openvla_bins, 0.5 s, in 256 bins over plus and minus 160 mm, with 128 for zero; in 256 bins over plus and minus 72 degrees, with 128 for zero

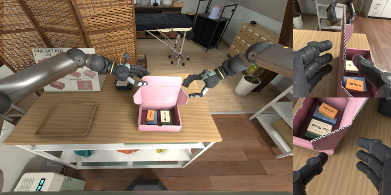R 230 -42 624, -70 45 55, -27 -89 38, 46, tips 0 -33 145, 23 32 147, 0 31 147, -23 31 146. L -9 -90 576, 93 28 26, -3 74 -67, 32, tips 0 26 145, 23 -25 146, 0 -23 146, -23 -23 147. Base. Head 0 49. Camera 1492, 0 -66 -75

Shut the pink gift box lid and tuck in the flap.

128 128 128 128 128 128 95 128 128 128 128 128 128 128 128 128 128 128 128 128 128 128 128 128 128 56 128 132 129 128 127 129 128 126 129 128 126 129 128 128 128 128 128
